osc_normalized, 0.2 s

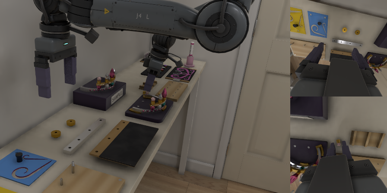R 333 -189 855, 22 6 -97, 26 -97 0, 24. L 426 269 991, 0 0 -100, 0 -100 0, 94. Base. Camera 29 817 1247, 27 -88 -38, -94 -33 8

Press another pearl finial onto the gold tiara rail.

[0.002, 0.001, -0.072, 0.000, 0.000, 0.000, 0.49, 0.000, 0.000, 0.000, 0.000, 0.000, 0.000, -1.00, 0.000, 0.000, 0.000]
